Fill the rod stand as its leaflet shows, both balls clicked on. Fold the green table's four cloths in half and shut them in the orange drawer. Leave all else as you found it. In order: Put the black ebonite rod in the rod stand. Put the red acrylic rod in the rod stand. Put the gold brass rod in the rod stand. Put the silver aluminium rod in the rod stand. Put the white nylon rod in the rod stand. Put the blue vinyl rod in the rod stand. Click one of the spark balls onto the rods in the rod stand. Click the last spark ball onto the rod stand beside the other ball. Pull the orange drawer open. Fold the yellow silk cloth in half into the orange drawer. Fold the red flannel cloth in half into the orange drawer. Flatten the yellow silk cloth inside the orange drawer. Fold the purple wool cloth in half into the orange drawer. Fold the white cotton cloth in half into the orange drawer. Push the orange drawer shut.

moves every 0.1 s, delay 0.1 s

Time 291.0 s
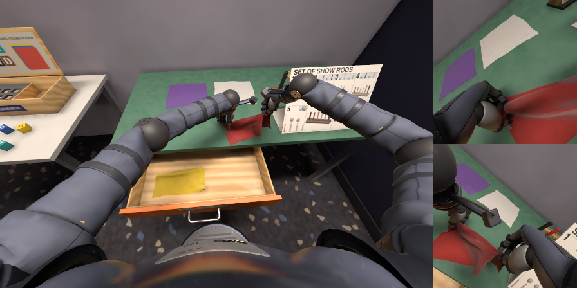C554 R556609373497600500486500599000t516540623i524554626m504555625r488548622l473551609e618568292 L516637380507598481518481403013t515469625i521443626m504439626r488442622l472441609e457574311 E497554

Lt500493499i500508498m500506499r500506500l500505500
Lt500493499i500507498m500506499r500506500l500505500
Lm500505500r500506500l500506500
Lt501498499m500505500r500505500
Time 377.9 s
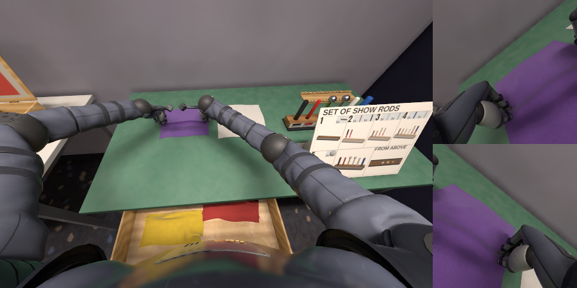C554 R484640392497600502492498600000t515534626i521549625m504549626r487547622l473549609e547590311 L430640387503600503508503400000t515465626i522450625m504451626r487453621l473451610e394558298 E497554

Rt503527490i498488495 Lt502475491i498512495m501507497
Ri498488495 Lt503472489i498514494m501508496
Rt503526490
hold
hold
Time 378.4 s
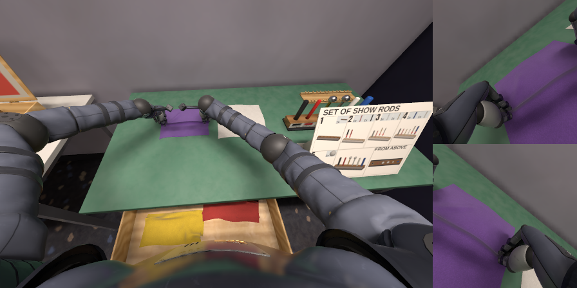C554 R484640392497600502492497600000t514536625i522548625m503548625r487547622l473549609e547590311 L430640387503600503508503400000t515464626i521451625m504451626r487453621l473451610e394558298 E497554

hold
R502500502 L499500500
R502496502 L499496500
R501491502 L499491501
R501487500m502493497 L500487500
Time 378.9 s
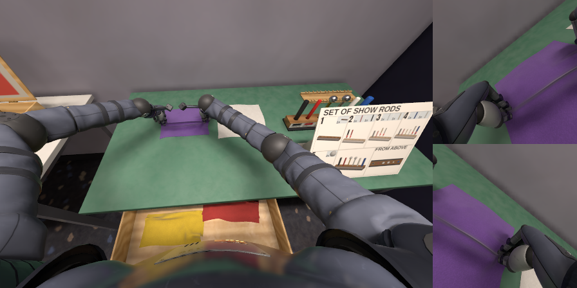C554 R484639392497600502492498600000t514537625i522548625m503548625r487547622l473549609e547590311 L430639386503600502508502400000t515464626i521451625m504451626r487453621l473451610e393558297 E497554

R501487499 L500487499e498489499
R500488500t503526490 L499489499e498490499
R500491500 L499491500
R500494500 L500494500
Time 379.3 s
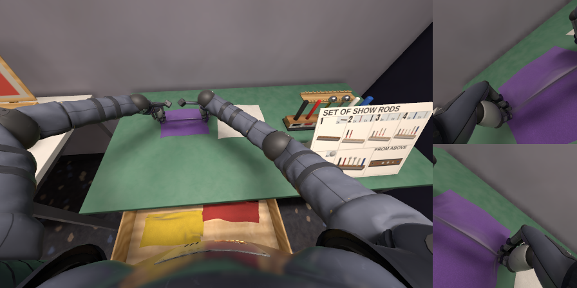C554 R484634392497600502492497600000t515537625i522548625m505548626r487547622l473549609e548588312 L430634387503600503508503400000t515464626i521451625m504451626r487453621l473451610e392555297 E497554

L500496500
hold
hold
hold
R500494499 L500494500
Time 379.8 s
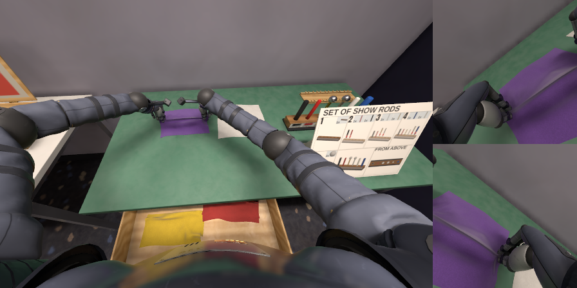C554 R484632392497600502492497600000t515537625i522548625m505548626r487547622l473549609e548588312 L430632387503600503508502400000t515464626i521451625m504451626r487453621l473451610e392554297 E497554

R501487497 L500487498
R501480496 L500480497
R500477495 L501478496
R500476496 L501476496
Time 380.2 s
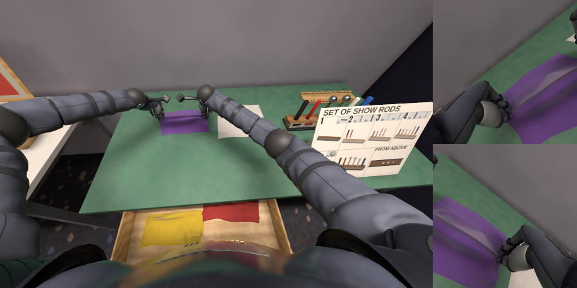C554 R484626391497600502492497600000t515537625i522548625m505548626r487547622l473549609e549587313 L430626386503600503508502400000t515464626i521451625m504451626r487453621l473451610e391551296 E497554

R501476495500500500500e506492505 L501476496
R501477493e507492505 L501476494501500500500
R500477490501500500500 L500477491
R499479486 L500479487501500500500
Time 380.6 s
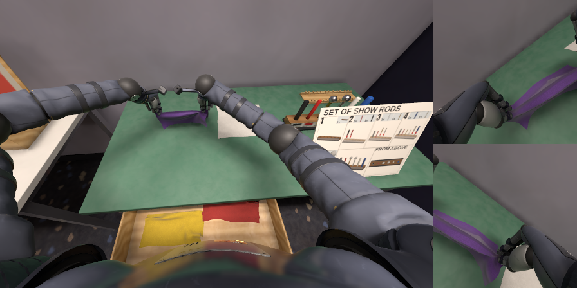C554 R484616388497600503492497600000t515537625i522548625m505548626r487547622l473549609e552584314 L431616383503600504509503400000t515464626i521451625m504451626r487453621l473451610e388547293 E497554

R499481484501500500500 L500481484501500500500e490488489
R499484482502500500500 L499484481501500500500
R499486480 L499486480502500501500
R499488480501500500500 L499487480
